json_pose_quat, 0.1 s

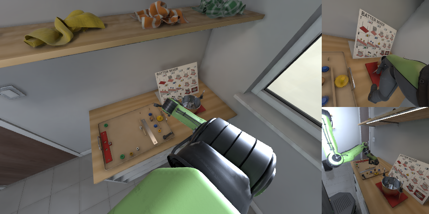R 388 -391 174, 0 0 -100, 43 -90 0, 21, tips 17 22 106, 17 72 108, 6 43 75, -10 40 66. Base. Head -41 53. Camera 106 -50 800, 46 -40 -80, -65 -76 0
{"arm": {"position": [0.388, -0.391, 0.174], "rotation": [0.001, -0.976, -0.219, 0.000], "gripper": 0.021, "thumb": [0.017, 0.022, 0.106], "index": [0.017, 0.072, 0.108], "middle": [0.006, 0.043, 0.075], "ring": [-0.010, 0.040, 0.066]}, "base": [0.000, 0.000, 0.000], "head": [-0.713, 0.919]}

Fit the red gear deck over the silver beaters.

{"arm": {"position": [0.389, -0.390, 0.175], "thumb": [0.017, 0.021, 0.106], "index": [0.016, 0.072, 0.108]}, "base": [0.000, 0.000, 0.106], "head": [-0.711, 0.919]}
